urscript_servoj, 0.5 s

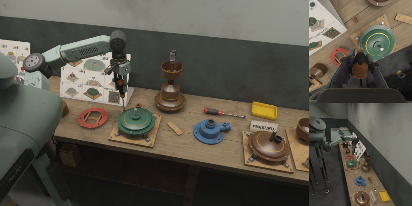R joints -32 108 72 99 69 104 137, 666 -172 226, 0 0 -100, -50 -87 0, 30. Torso joints 594. Base. Camera -224 -529 934, 74 16 -65, 22 -98 1
servoj([-0.5530, 1.8901, 1.2653, 1.7289, 1.1972, 1.8100, 2.3954])
rq_move(190)
set_torso([0.594])
set_base([0.000, 0.000, 0.0000])

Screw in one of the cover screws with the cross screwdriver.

servoj([-0.5935, 1.9997, 1.3385, 1.7280, 1.1078, 1.7117, 1.4390])
rq_move(209)
set_base([0.000, 0.000, -0.0001])
